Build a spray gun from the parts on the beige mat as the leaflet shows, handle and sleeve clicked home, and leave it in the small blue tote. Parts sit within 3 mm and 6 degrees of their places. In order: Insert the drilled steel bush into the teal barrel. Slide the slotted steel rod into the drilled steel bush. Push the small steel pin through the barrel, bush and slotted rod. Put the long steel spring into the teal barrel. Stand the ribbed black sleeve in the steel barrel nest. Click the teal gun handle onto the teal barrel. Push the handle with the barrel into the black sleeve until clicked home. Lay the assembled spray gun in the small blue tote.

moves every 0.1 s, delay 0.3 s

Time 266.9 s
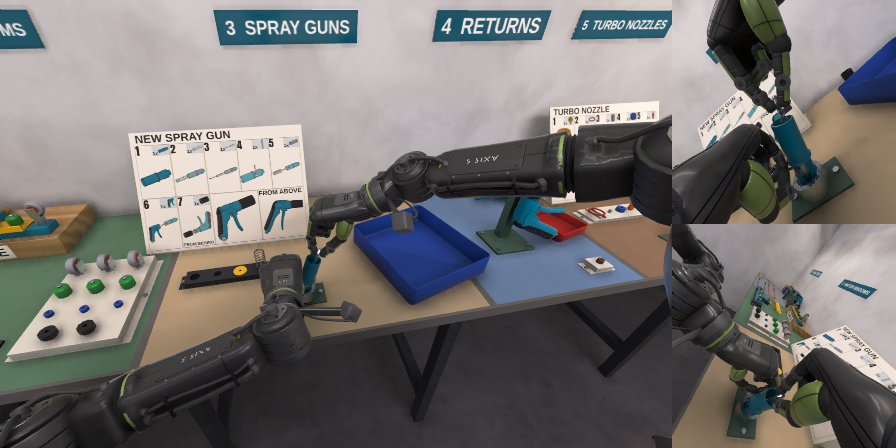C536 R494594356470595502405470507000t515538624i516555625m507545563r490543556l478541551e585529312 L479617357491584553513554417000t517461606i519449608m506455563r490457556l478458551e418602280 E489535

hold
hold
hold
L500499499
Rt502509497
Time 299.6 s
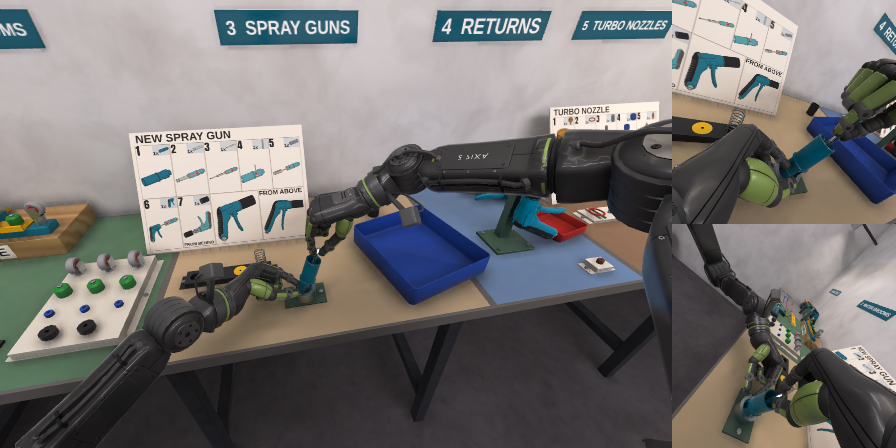C536 R494594356470595502405471486000t515538624i516555625m507545563r490543556l478541551e583532314 L480615352588544519521500402004t515467624i515439625m507457575r490460566l479461560e404613258 E489535

L496494498
L497496498
hold
hold
hold
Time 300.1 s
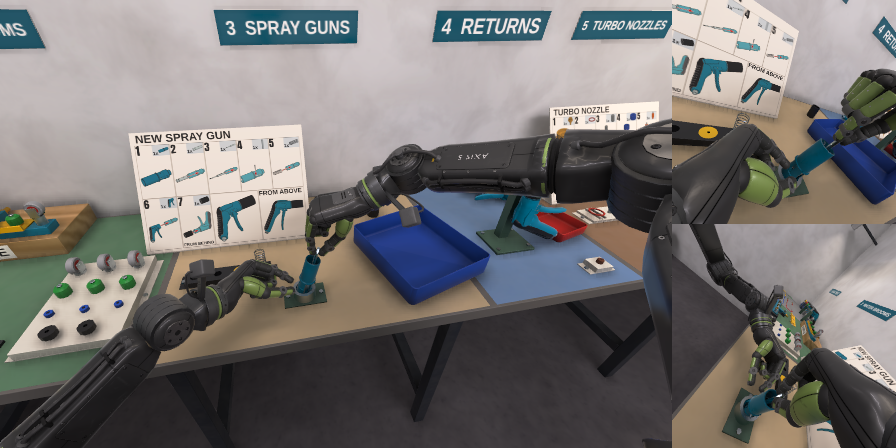C536 R493594356470595502405471486000t515538624i516555625m507545563r490543556l478541551e583532314 L478613352588544519521500402003t515467624i515439625m507457575r490460566l479461560e401611257 E489535

R499499499500500499500 L499499499
R498499499500501498500 L498500499
R495498500499501496500 L497502499
R493497500499501495500t501509497 L496503499
R493497500500501494500 L495504499
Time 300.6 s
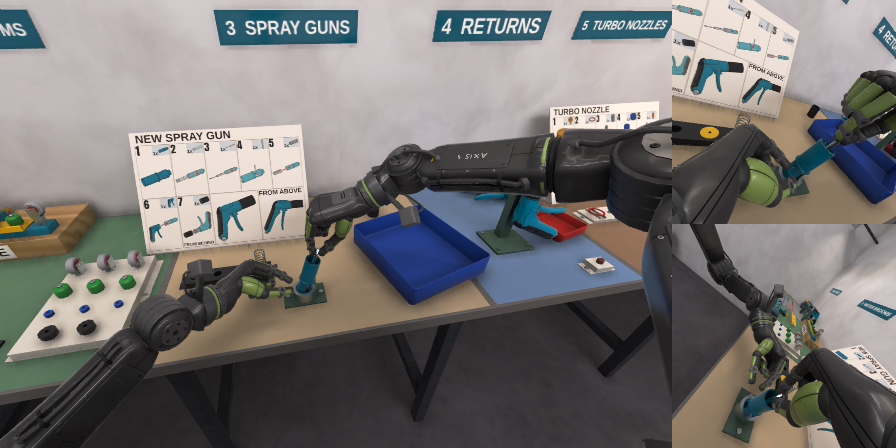C536 R493594356472596502405472486000t515538624i516555625m507545563r490543556l478541551e582531314 L477613352588544519521500402003t515467624i515439625m507457575r490460566l479461560e401611257 E489535

R493497499500502494500 L495503499
R492497499499502494500 L496502499
R493498499499502494500e487496502 L497501499
R494498500500501495500e490499502
R494498499500501495500e489499502
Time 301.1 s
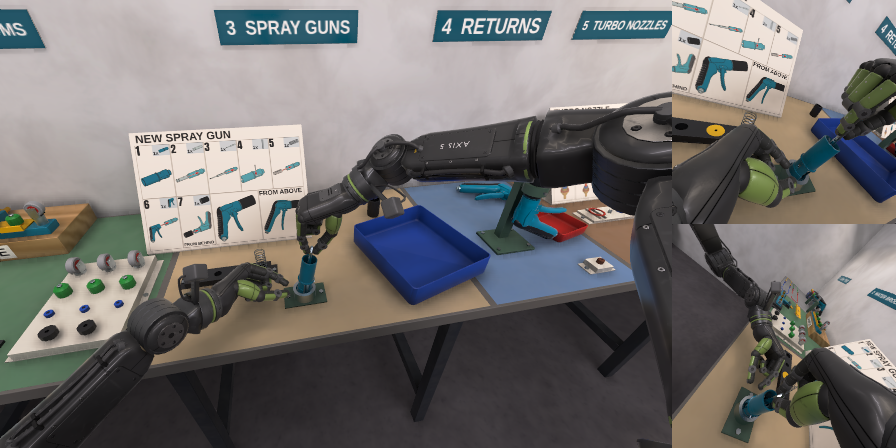C536 R490594357482598501402483489000t516538624i516555625m507545563r490543556l478541551e575526314 L475615351588544519521500402003t515467624i515439625m507457575r490460566l479461560e400611255 E489535

R495498499500501495500e489498502
R495498499500501496500e489498502
R495499500499501496500e489499502
R495499499499501495500e489500502
R495499499500501496500
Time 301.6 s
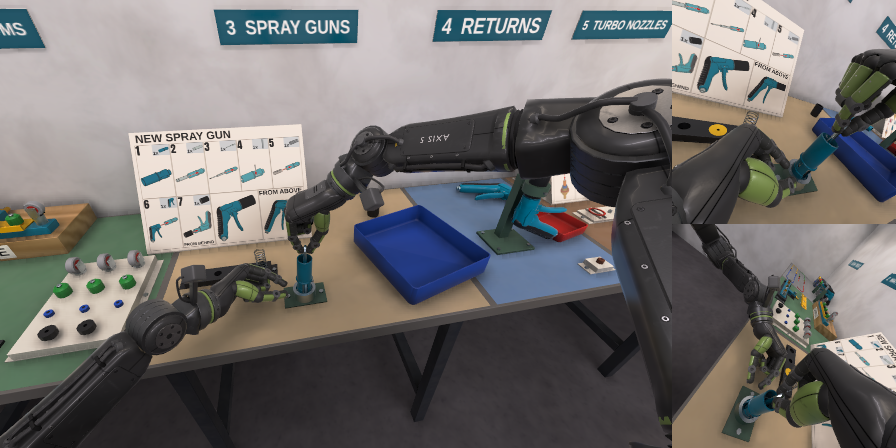C536 R487593357492600501401492491000t516538624i516555625m507545563r490543556l478541551e570525315 L474615351588544519521500402003t515467624i515439625m507457575r490460566l479461560e399610255 E489535

R495499499500501496500
R497498499
R498498499500500498500
hold
hold
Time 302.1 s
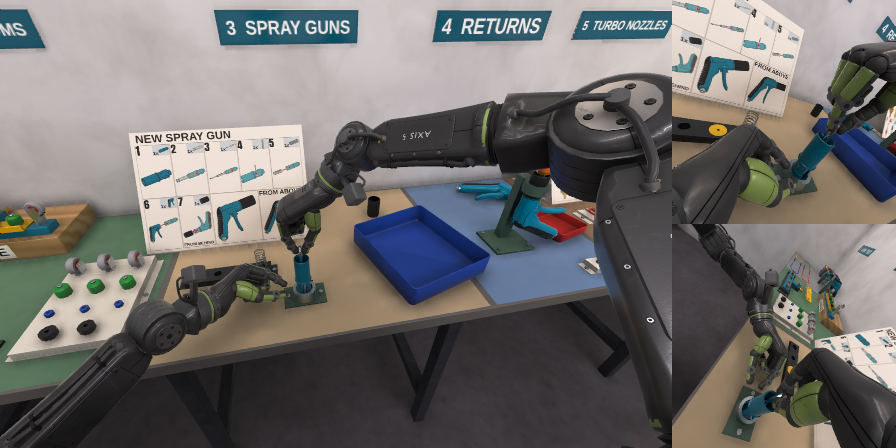C536 R485593357499600500400499493000t516538624i516555625m507545563r490543556l478541551e564524315 L474615351588544519521500402003t515467624i515439625m507457575r490460566l479461560e399611255 E489535

R501499500
hold
Rt501506498i501494498
Rt500502499i500498499
Rt500499500i500501500
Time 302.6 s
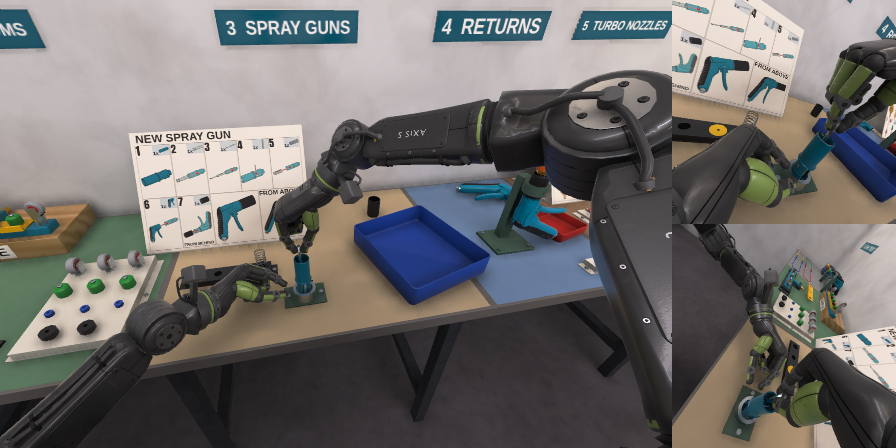C536 R484593357500600500400500493000t516538624i516555625m507545563r490543556l478541551e563524315 L474615351588544519521500402003t515467624i515439625m507457575r490460566l479461560e399611255 E489535

Rt500497500i500503500
Rt500496500i499504500
hold
Rm500500501
Ri500501500m500500502r500499502l500499502
Rm500498506r500498506l501498505
Rm500499504r500499504l500499504
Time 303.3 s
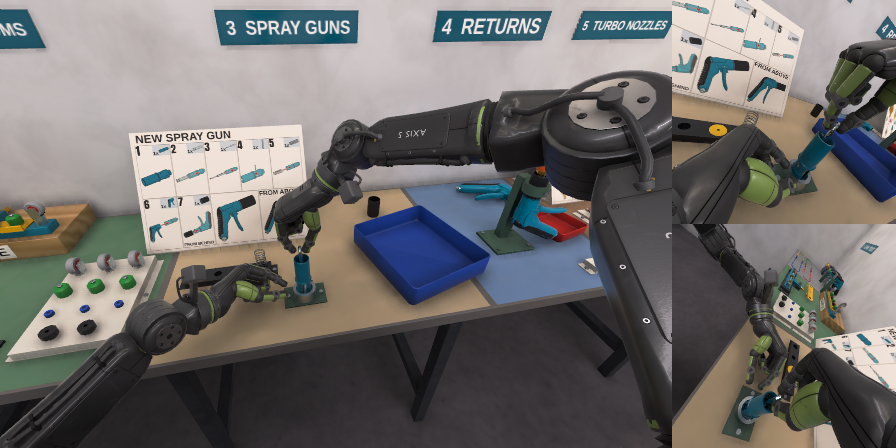C536 R484593357500600500400500493004t515534624i516560625m507545563r490543556l478541551e563524315 L474615351588544519521500402003t515467624i515439625m507457575r490460566l479461560e399611255 E489535

Rm499499507r500497504
Rr500498504l500500502
Rm500500505
Rm500500502
R501497499m500500502r500500502l500500502
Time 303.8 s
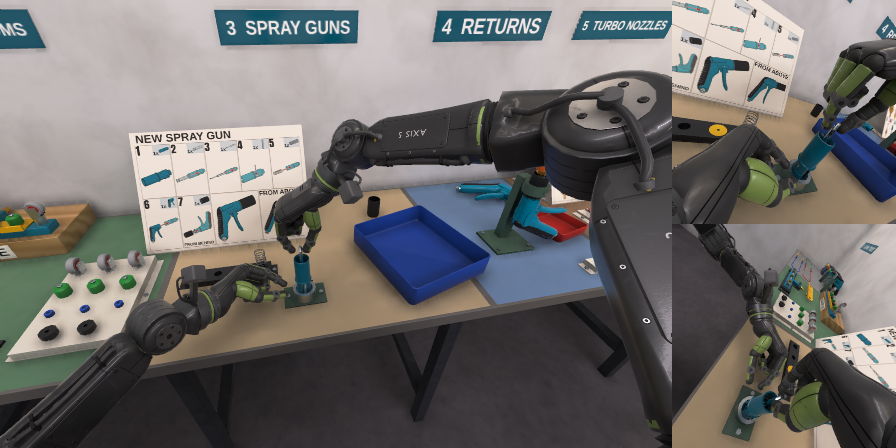C536 R484593357500600500400500493004t515533624i516560625m506544570r490540561l478540555e563524315 L474615351588544519521500402003t515467624i515439625m507457575r490460566l479461560e399611255 E489535

R501493499
R501487499r500501501
R501481498499501501500r500501501l501500501
R505482499497505503500
R511489501494509505500
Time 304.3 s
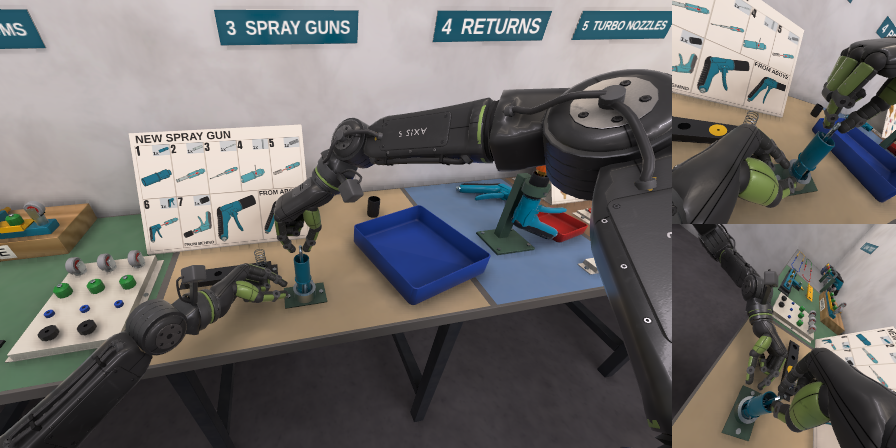C536 R485592357500600500400500493004t515533624i516560625m506544574r490539565l478540558e564523315 L474615351588544519521500402003t515467624i515439625m507457575r490460566l479461560e399611255 E489535

R516498502490513507500
R519503502488516509500
R521505502487517510500
R521505502487517510500
R519506502488517510500
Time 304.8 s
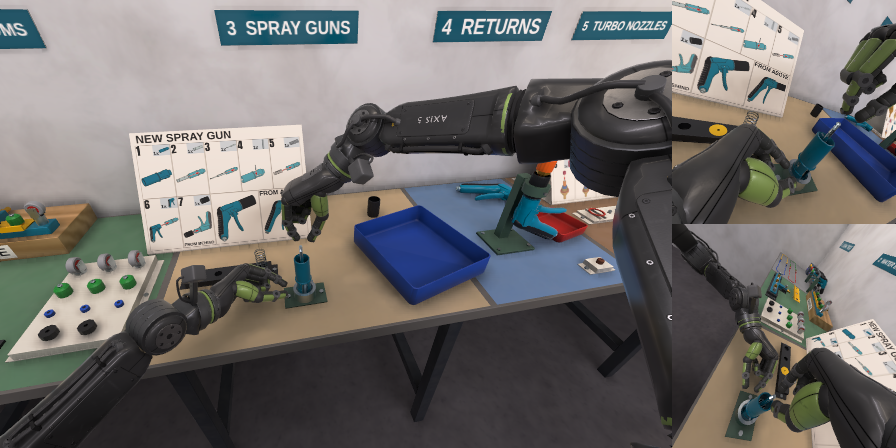C536 R489587358491599490401492509004t515533624i516560625m506544574r490540566l479540559e573523314 L474615352588544519521500402003t515467624i515439625m507457575r490460566l479461560e400611255 E489535

R517508501488518510500
R515510501487518510500
R513511500487517510500 L501500500
R511513500488517510500 L502500501
R509515499488517510500 L504501501
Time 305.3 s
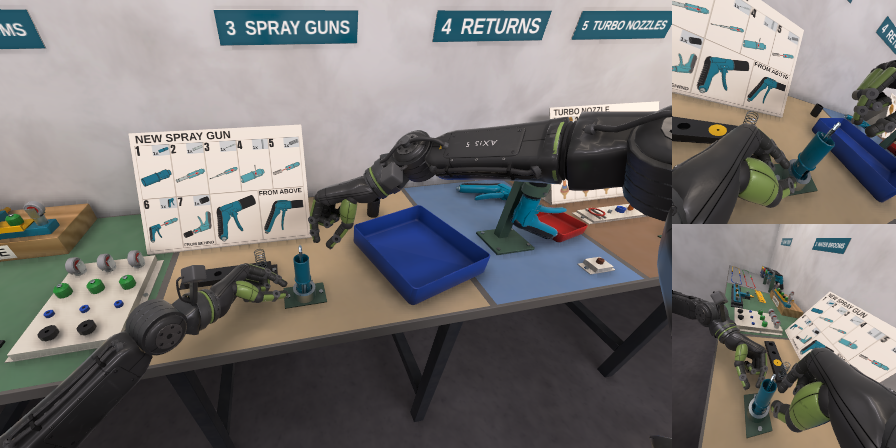C536 R498590358467591474412481544004t515533624i516560625m506544574r490540566l479540559e587530311 L474615351588544519521500402003t515467624i515439625m507457575r490460566l479461560e399610255 E489535

R507517499488517510500 L505501500
R505519498487517510500 L505501500
R503521498487517510500 L503501500
R502522498488517509500 L502500500
R502521497488517509500 L501500500
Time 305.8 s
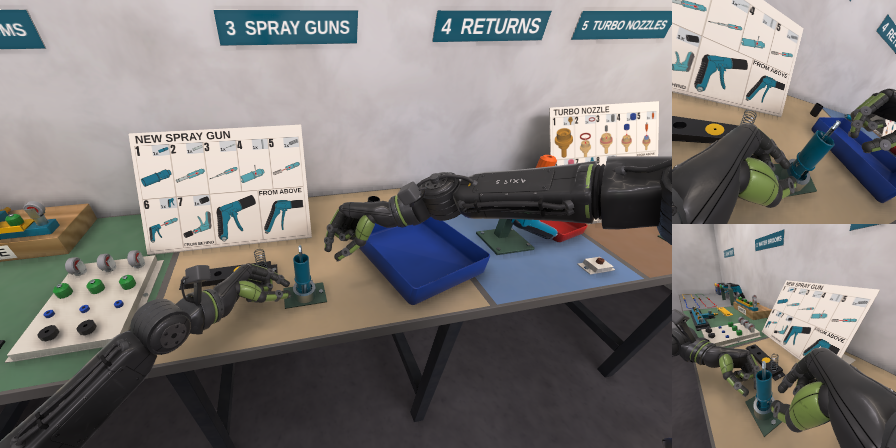C536 R502598358442575468435481573004t515533624i516560625m506544574r490540566l479540559e598540309 L476616352588544519521500402003t515467624i515439625m507457575r490460566l479461560e401611256 E489535

R501521497488517510500
R500520497489516509500
R498518497491513507500
R495514496493510506500
R493512497495507504500
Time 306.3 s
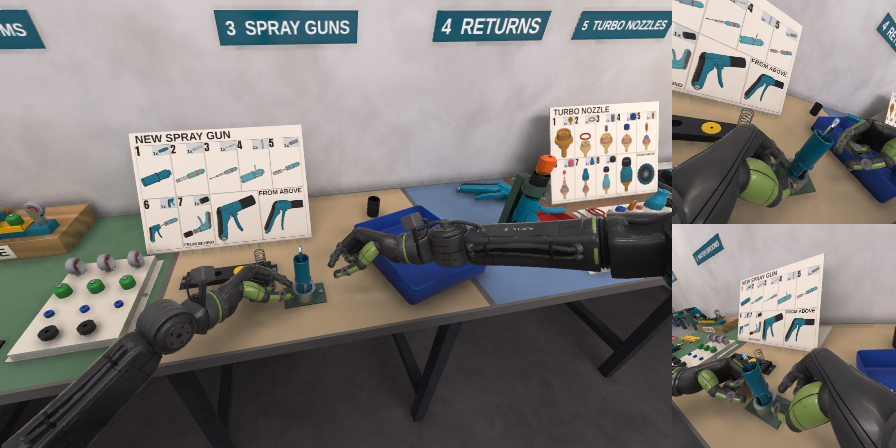C536 R502609358421556475464492593004t515533624i516560625m506544574r490540566l479540559e605556306 L477617353588544519521500402003t515467624i515439625m507457575r490460566l479461560e401612256 E489535

R494508497497505502500
R495504498498503501500
R497502498499501501500
hold
hold
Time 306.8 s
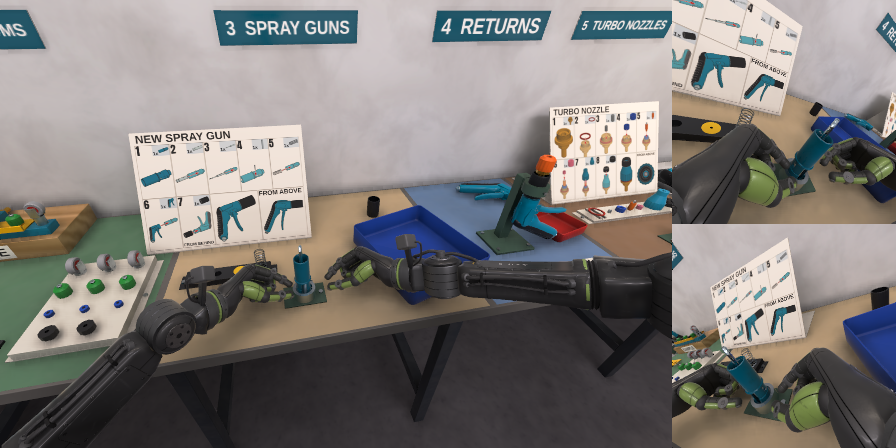C536 R499615357414548481479500598004t515533624i516560625m506544574r490540566l479540559e606567305 L477617353588544519521500402003t515467624i515439625m507457575r490460566l479461560e401612256 E489535

R498498499 L501498499
R495498499
R491499498 L502499499
R489499497 L503499499
R490499497
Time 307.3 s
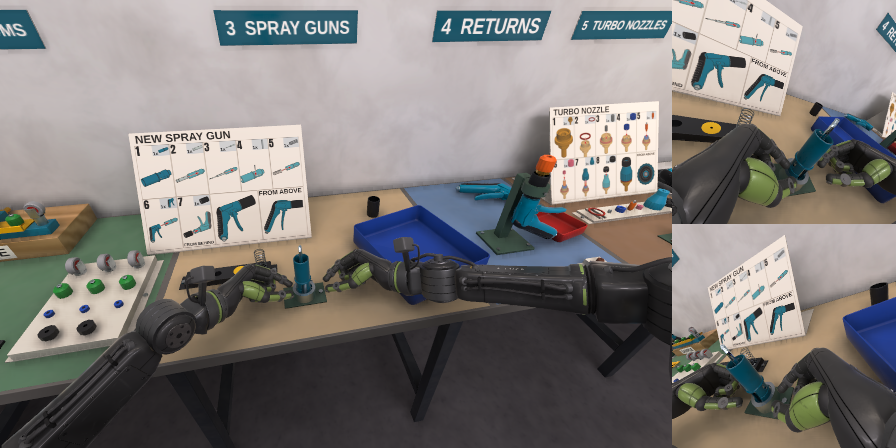C536 R498616357414547482479500598004t515533624i516560625m506544574r490540566l479540559e605568305 L477616353588544519521500402003t515467624i515439625m507457575r490460566l479461560e402612257 E489535

R492499498 L502499498
R494499498
hold
R498499499
R498499499
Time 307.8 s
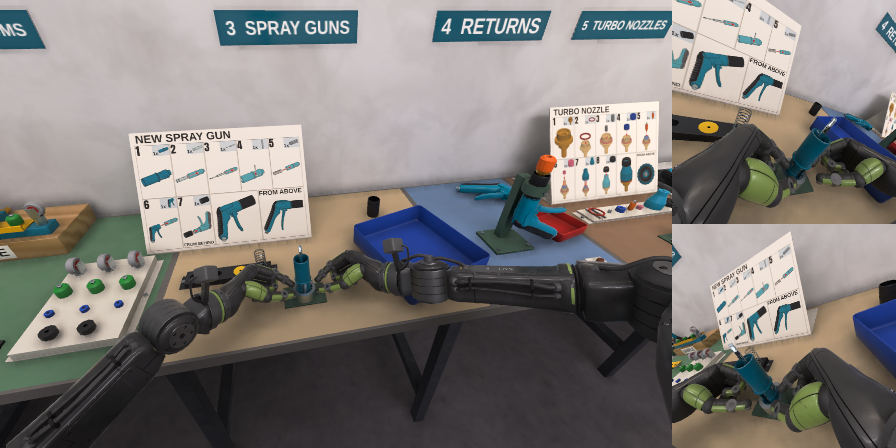C536 R493616356414547481479500598004t515533624i516560625m506544574r490540566l479540559e603569307 L478617352588544519521500402003t515467624i515439625m507457575r490460566l479461560e402612257 E489535

R498499498
R497499498i500501500
hold
hold
hold
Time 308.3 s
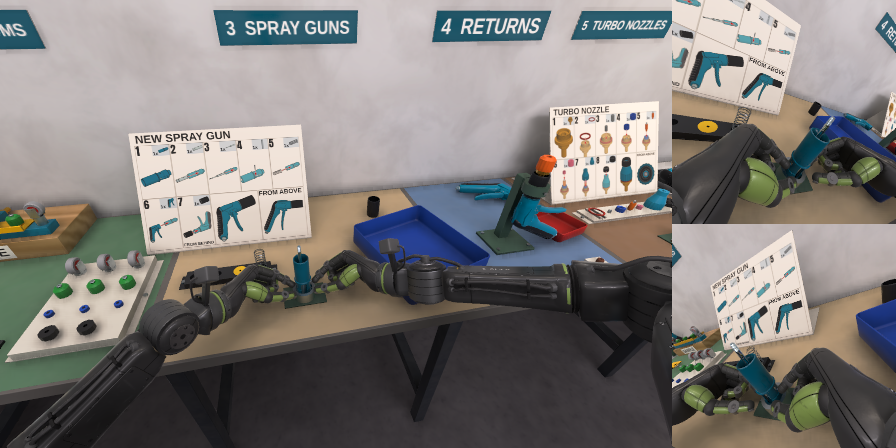C536 R492616356414547482479500598004t515533624i516560625m506544574r490540566l479540559e602569307 L478617352588544519521500402003t515467624i515439625m507457575r490460566l479461560e402612257 E489535

Ri499501500
hold
L499499499
Ri499502501
hold
L499499499
hold
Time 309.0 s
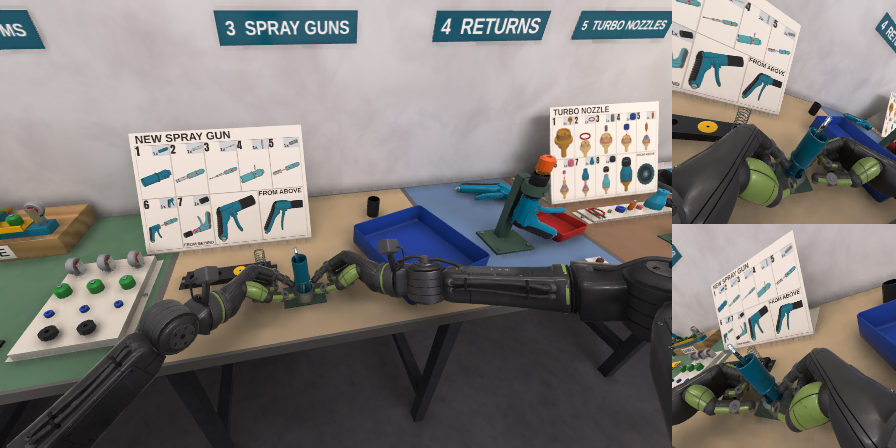C536 R492616356414547482479500598004t515533624i516561625m506544574r490540566l479540559e602569307 L478617352588544519521500402003t515467624i515439625m507457575r490460566l479461560e402612257 E489535

hold
hold
Ri500499499
R502498500
R503498500
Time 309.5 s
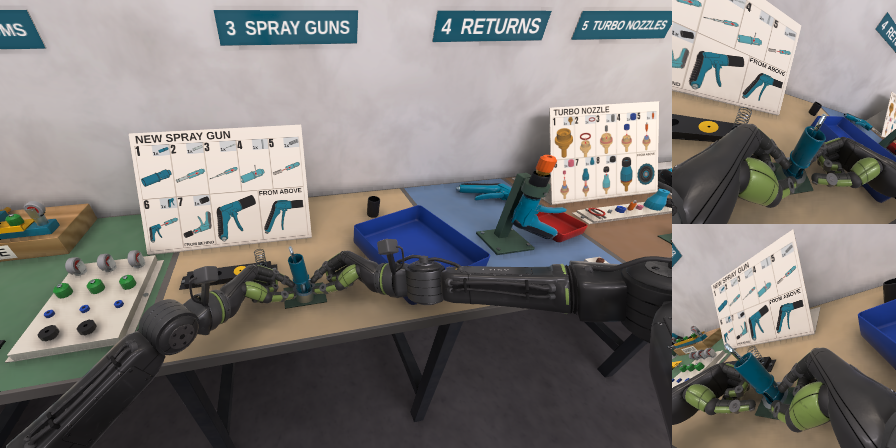C536 R492616355414547481479500598005t515533624i515562626m506544574r490540566l479540559e602569307 L478617352588544519521500402003t515467624i515439625m507457575r490460566l479461560e402612257 E489535

R502497501
R500496502
R499496502
R498497501 L500499500
hold
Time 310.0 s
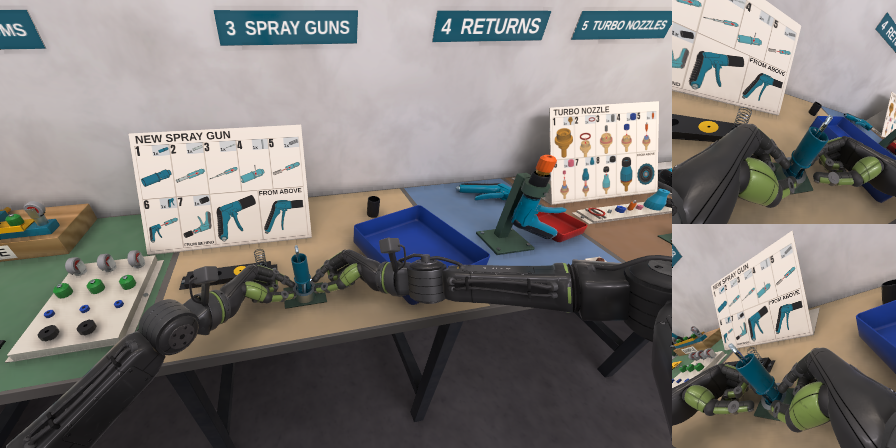C536 R493615356414547481479500598004t515533624i516561625m506544574r490540566l479540559e602568307 L478617352588544519521500402003t515467624i515439625m507457575r490460566l479461560e402612257 E489535

L501498499
hold
R499499498
hold
hold
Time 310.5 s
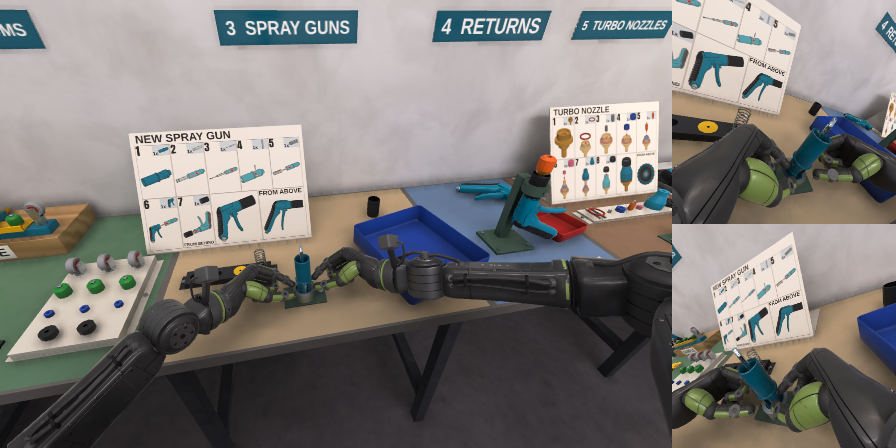C536 R492615357414547481479500598004t515533624i516561625m506544574r490540566l479540559e602568308 L478616353588544519521500402003t515467624i515439625m507457575r490460566l479461560e402612257 E489535

R499500499
hold
R499499498i500500501
R499499498
hold
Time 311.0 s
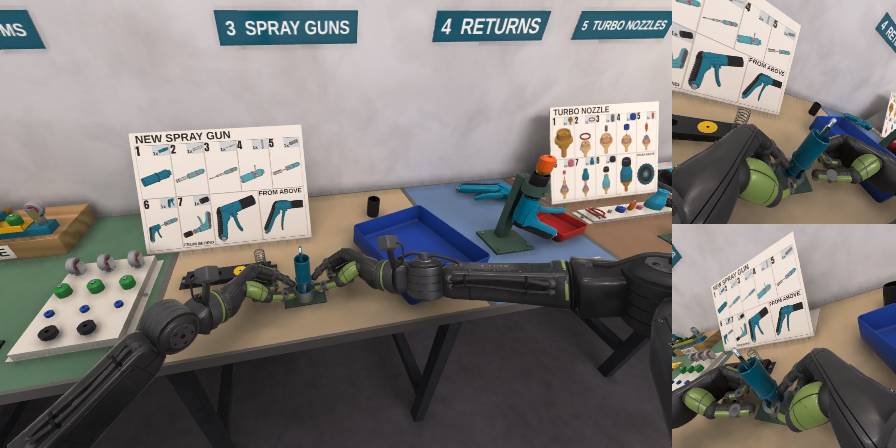C536 R492615356414547482479500598004t515533624i516561625m506544574r490540566l479540559e601568308 L478616353588544519521500402003t515467624i515439625m507457575r490460566l479461560e402612257 E489535

hold
hold
hold
R501500498
R503500498i500500499
R504500498
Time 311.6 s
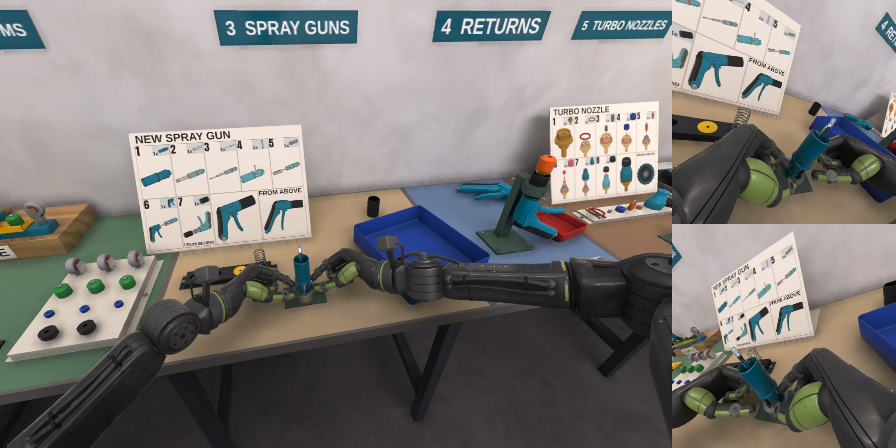C536 R492615356414547482479500598004t515533624i516561626m506544574r490540566l479540559e602568308 L478616353588544519521500402003t515467624i515439625m507457575r490460566l479461560e402612257 E489535

R503500497
R503500495
R502501494
R501501493
R499500493
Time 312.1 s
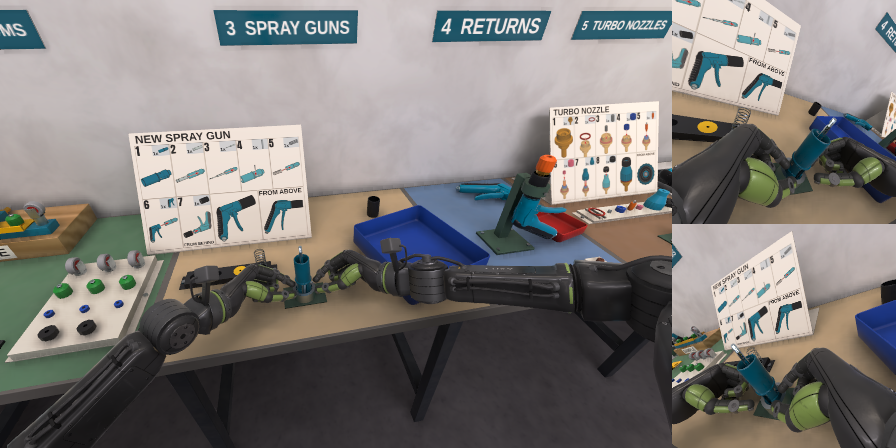C536 R493616355414547482479500598004t515533624i516561625m506544574r490540566l479540559e603569307 L478616353588544519521500402003t515467624i515439625m507457575r490460566l479461560e402612257 E489535

R498500495
R497500497
R497499498
hold
R498499499
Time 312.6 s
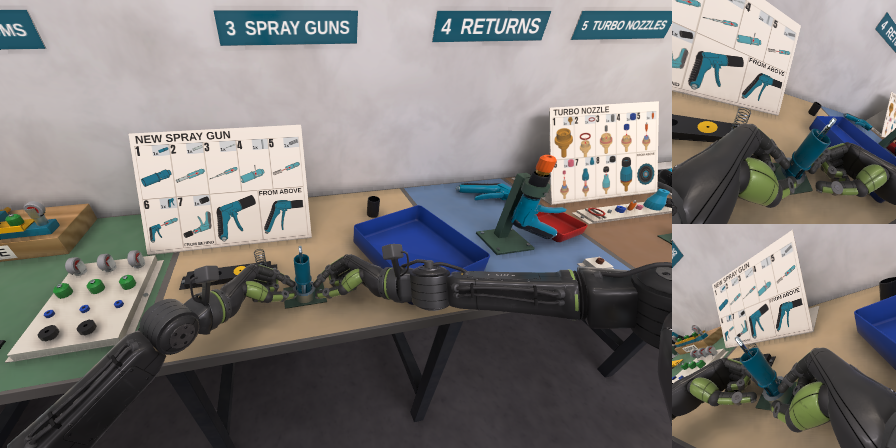C536 R493616353414547482479500598004t515533624i516561625m506544574r490540566l479540559e604570306 L478616353588544519521500402003t515467624i515439625m507457575r490460566l479461560e402612257 E489535

hold
R500499500
hold
R500499500
R499499500
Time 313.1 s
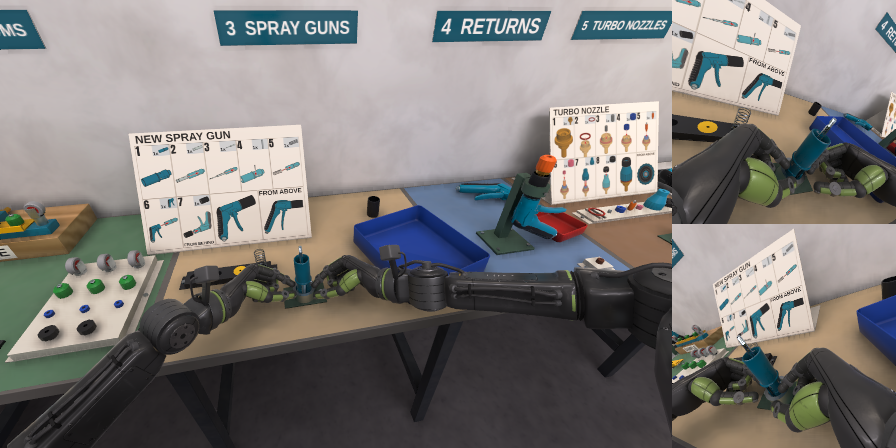C536 R492616353414547482479500598004t515533624i516561625m506544574r490540566l479540559e603571306 L478616353588544519521500402003t515467624i515439625m507457575r490460566l479461560e402612257 E489535

hold
R500498500
R500498500
hold
R499499500
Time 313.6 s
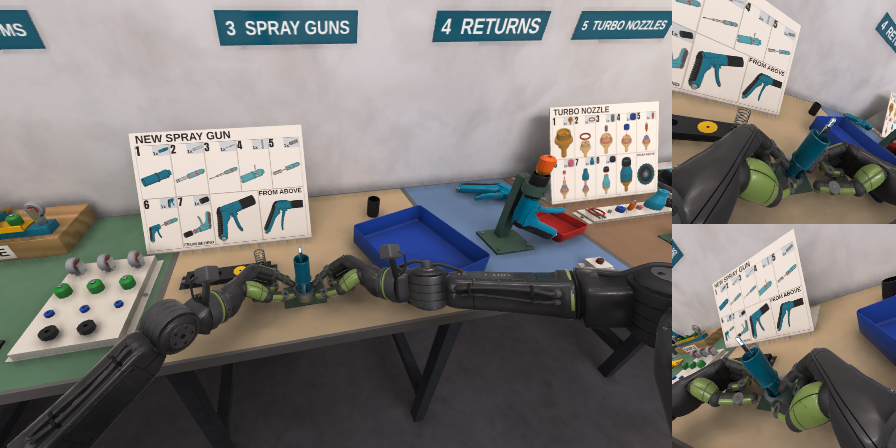C536 R492616353414547481479500598004t515533624i516561625m506544574r490540566l479540559e603570306 L478616353588544519521500402003t515467624i515439625m507457575r490460566l479461560e402612257 E489535

hold
R500499500
R500499500
hold
hold
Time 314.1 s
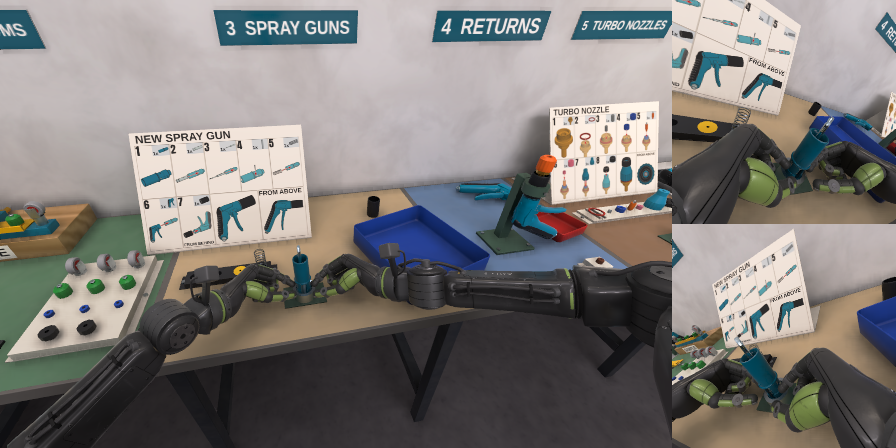C536 R492616353414547481479500598004t515533624i516561625m506544574r490540566l479540559e603570306 L478616353588544519521500402003t515467624i515439625m507457575r490460566l479461560e402612257 E489535

R500499500
hold
hold
hold
hold
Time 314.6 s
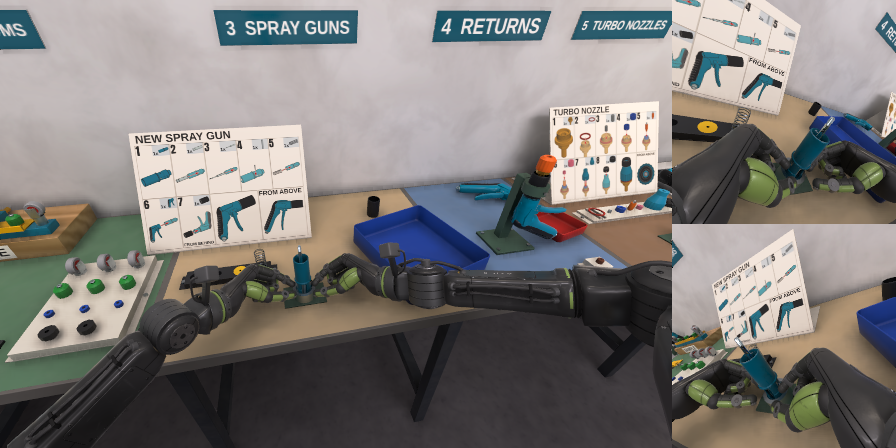C536 R492616354414547482479500598004t515533624i516561625m506544574r490540566l479540559e603570307 L478616353588544519521500402003t515467624i515439625m507457575r490460566l479461560e402612257 E489535

hold
hold
hold
R499499500
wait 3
R500499500
hold
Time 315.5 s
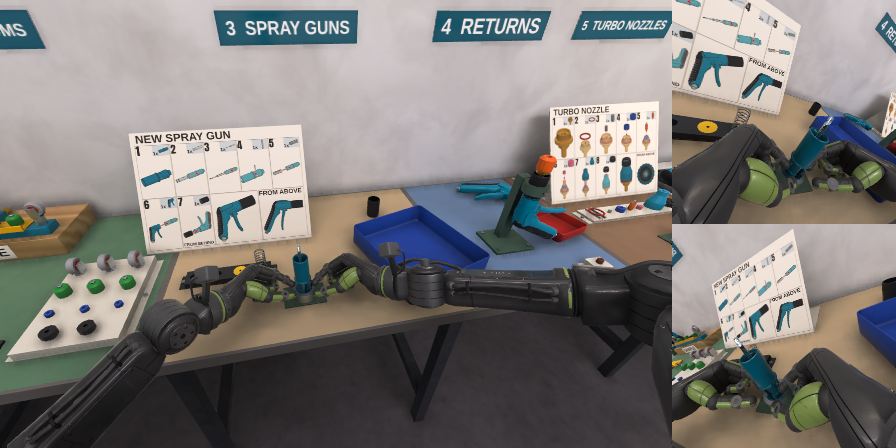C536 R492616354414547482479500598004t515533624i516560625m506544574r490540566l479540559e603570307 L478616353588544519521500402003t515467624i515439625m507457575r490460566l479461560e402612257 E489535

hold
hold
R499498500
hold
hold
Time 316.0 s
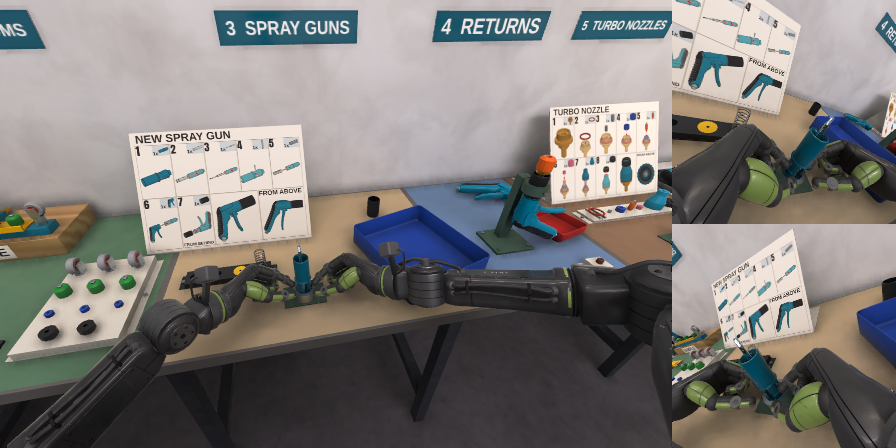C536 R492616354414547482479500598004t515533624i516560625m506544574r490540566l479540559e603570307 L478616353588544519521500402003t515467624i515439625m507457575r490460566l479461560e402612257 E489535

Ri500501501
hold
hold
hold
R500499500i499502500
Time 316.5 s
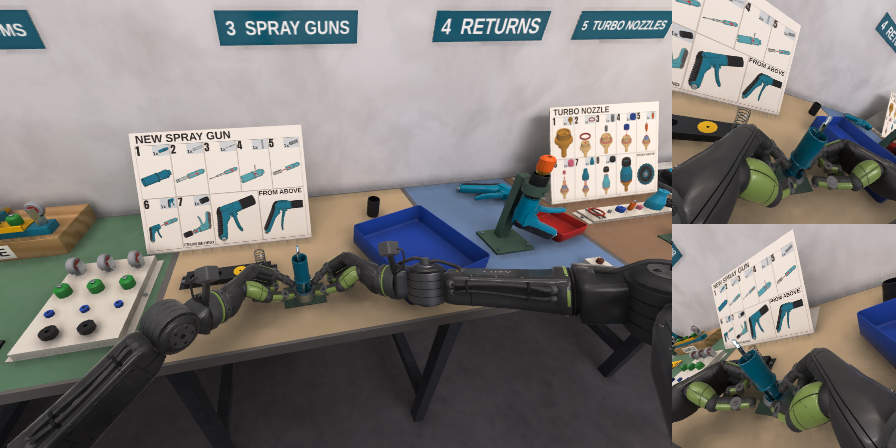C536 R492616355414547482479500598004t515533624i516560625m506544574r490540566l479540559e602570307 L478616353588544519521500402003t515467624i515439625m507457575r490460566l479461560e402612257 E489535

R502499500
R504498500
R505497501i500501500
R504497501i500499500
hold
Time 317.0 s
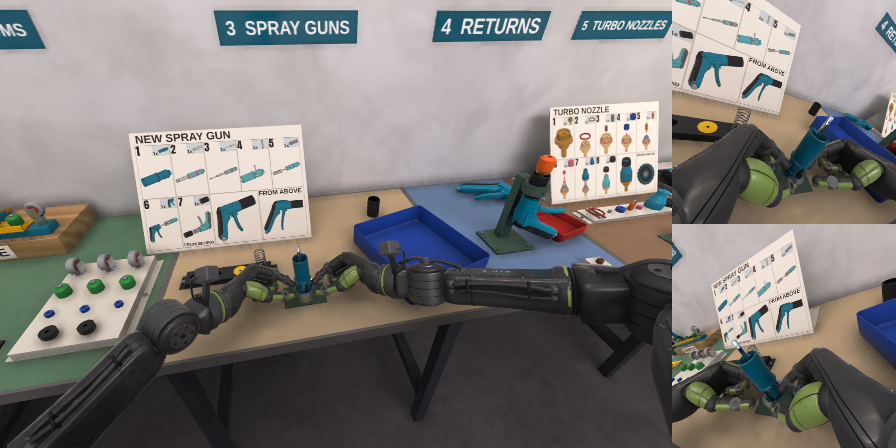C536 R493616355414547482479500598004t515533624i515561625m506544574r490540566l479540559e603570307 L478616353588544519521500402003t515467624i515439625m507457575r490460566l479461560e402612257 E489535

R501498500
hold
hold
hold
L498496499t500502500i500498500
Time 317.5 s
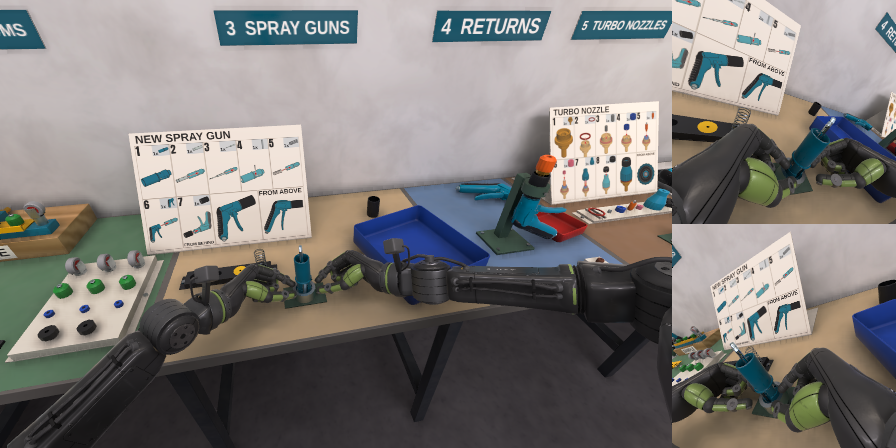C536 R494616356414547482479500598004t515533624i516560625m506544574r490540566l479540559e604569306 L478616353588544519521500402003t515467624i515439625m507457575r490460566l479461560e402612257 E489535

L495492498
L490484497500500501500
L488479497499500503500
L490475498497499508500
L494474499496498514500
L497473501495498520500
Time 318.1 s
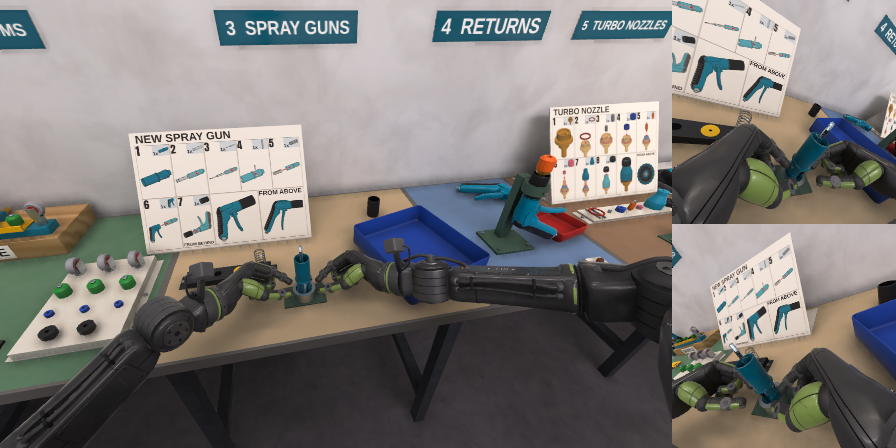C536 R494616356414547482479500598004t515533624i516560625m506544574r490540566l479540559e604569306 L475612352587545519521500402006t515468624i516438625m507457575r490460566l479461560e399609257 E489535

L500474502494497522500
L501473502494497523500
L501474501493497524500
L501475501493497524500
L501475501493498523500
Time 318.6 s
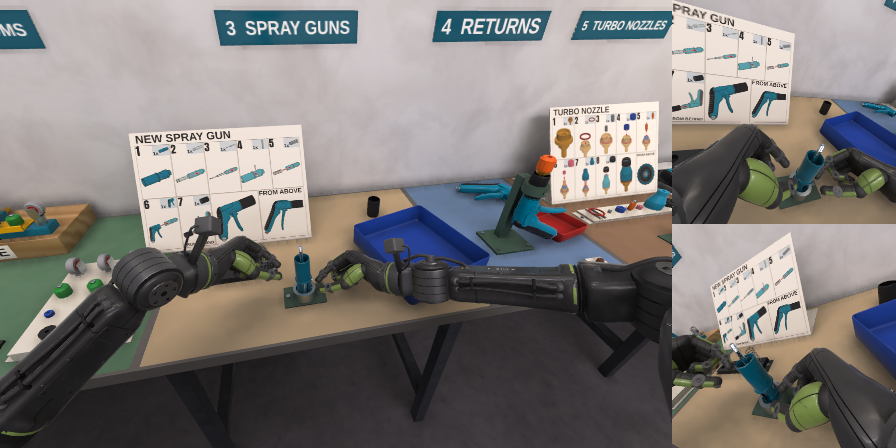C536 R494616356414547482479500598004t515533624i516560625m506544574r490540566l479540559e604569306 L473600353569571517525498403006t515469624i516438625m507457575r490460566l479461560e400596272 E489535

L504477501493498522500
L508479502494497522500
L514484503495498520500
L519488504495498518500e533466522
L524492505496498515500e535467519
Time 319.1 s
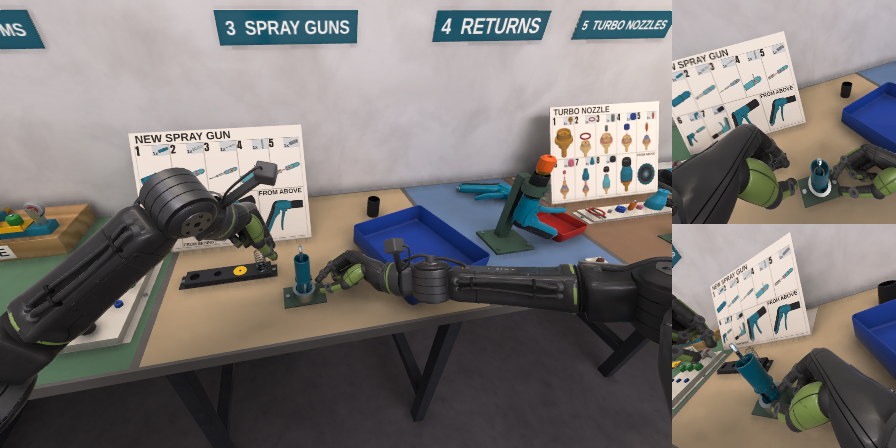C536 R494616355414547482479500598004t515533624i516560625m506544574r490540566l479540559e604569306 L472589354532594508530498405006t515469624i516438625m507457575r490460566l479461560e411576289 E489535

L525495505497498513500e534468515
L520497503498499509500e525476509
L512497501499500505500e516485505
L504498500499500502500e508493502
L500499499500500501500
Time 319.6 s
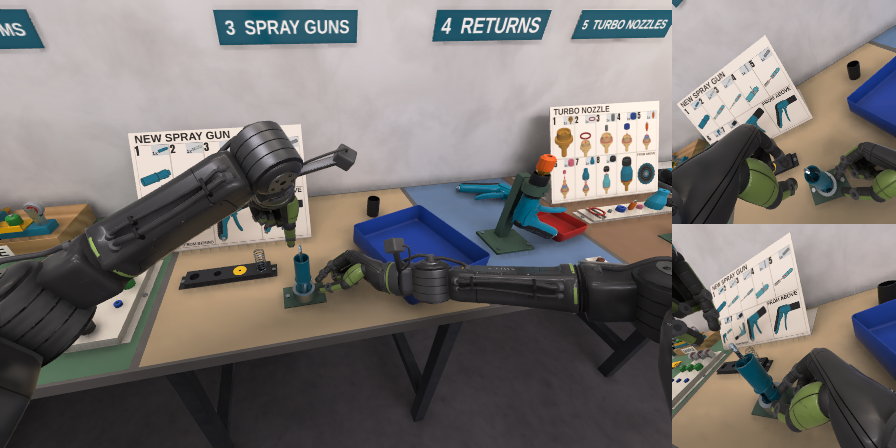C536 R494615355414547481479500598004t515533624i516560625m506544574r490540566l479540559e603568306 L483584357503600501534500406006t515469624i516438625m507457575r490460566l479461560e427559298 E489536

hold
hold
L500501499
L500503500e499498499
L499506500e497496499
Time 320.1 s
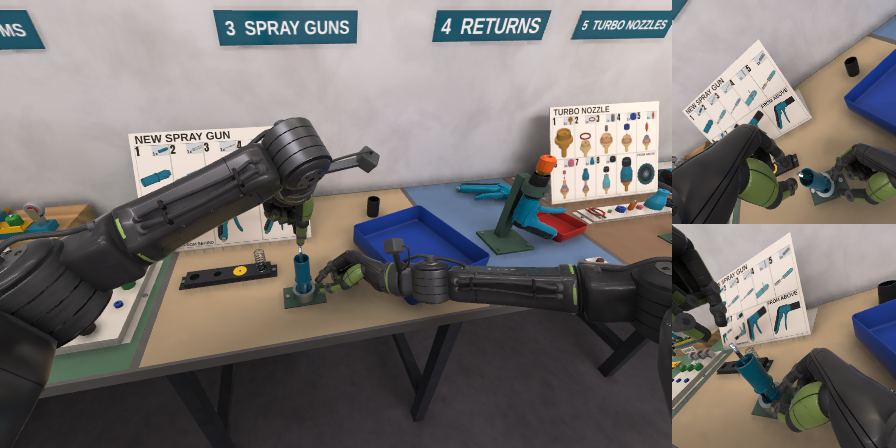C536 R494616355414547481479500598004t515533624i516560625m506544574r490540566l479540559e603569306 L484584358500600500534500406006t515469624i516438625m507457575r490460566l479461560e429557299 E489535

L498508500e496497499
L499510500e499502500
L499511501e499505500
L499512501
L498510501
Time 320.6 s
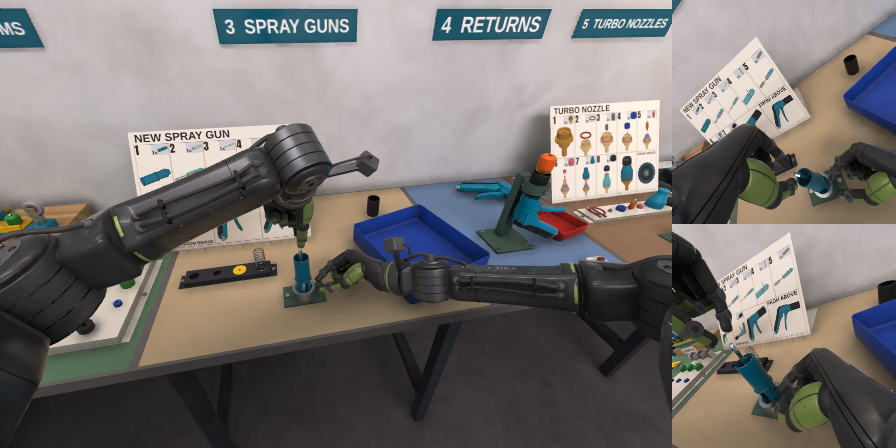C536 R494615355414547482479500598004t515533624i516560625m506544574r490540566l479540559e603568306 L484587358500600500534500406006t515469624i516438625m507457575r490460566l479461560e428556299 E489536

L499507500
L499504499
hold
hold
hold
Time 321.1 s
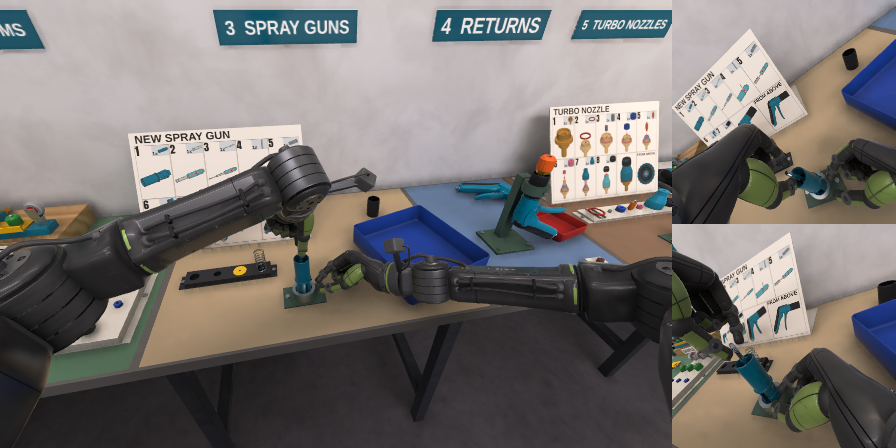C536 R494616355414547481479500598004t515533624i516560625m506544574r490540566l479540559e603569306 L484593359500600500534500406006t515469624i516438625m507457575r490460566l479461560e428559298 E489535

Lt500494500i500505500
hold
Li500505500
Lt500495500i501505500
Lt500495500i501505500
Lt500499500i500503500
